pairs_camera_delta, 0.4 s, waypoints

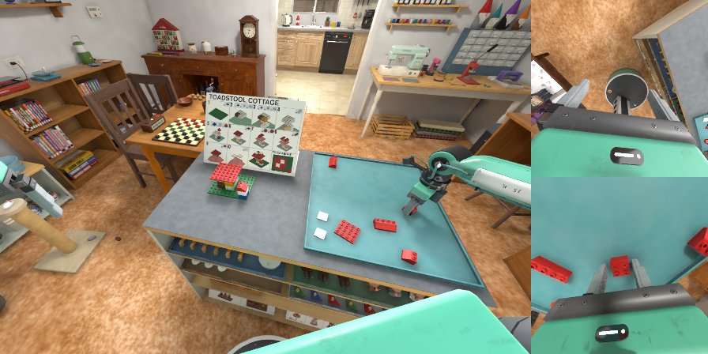R 506 106 670, 0 73 68, 83 -38 40, 46. L -449 88 340, 0 73 68, 81 -39 43, 110. Base. Camera 561, 0 -73 -68

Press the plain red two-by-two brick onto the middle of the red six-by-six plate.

R: position x=+0 y=+0 z=+0 rotation rx=+0.1 ry=-0.2 rz=+0.0 grip=-41 | L: position x=+0 y=+0 z=+0 | base forward=+0 left=+0 turn_left=+0.0
